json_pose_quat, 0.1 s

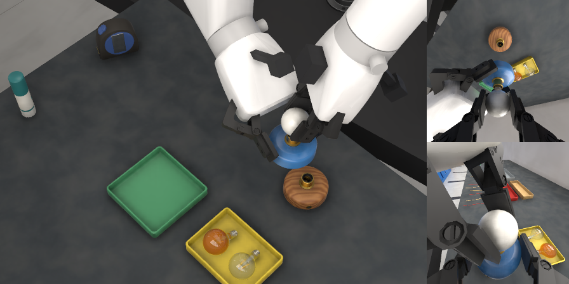R 380 152 143, 36 85 -38, 92 -39 0, 69. L 375 166 198, 26 -27 -93, 72 70 0, 38. Camera 895 402 969, -45 -33 -83, -59 81 -1
{"right": {"position": [0.380, 0.152, 0.143], "rotation": [0.308, -0.692, -0.461, -0.462], "gripper": 0.069}, "left": {"position": [0.375, 0.166, 0.198], "rotation": [0.175, 0.383, 0.904, -0.076], "gripper": 0.038}}

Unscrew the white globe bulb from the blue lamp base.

{"right": {"position": [0.380, 0.152, 0.144], "rotation": [0.308, -0.693, -0.460, -0.462], "gripper": 0.058}, "left": {"position": [0.376, 0.166, 0.199], "rotation": [0.175, 0.381, 0.905, -0.075], "gripper": 0.053}}
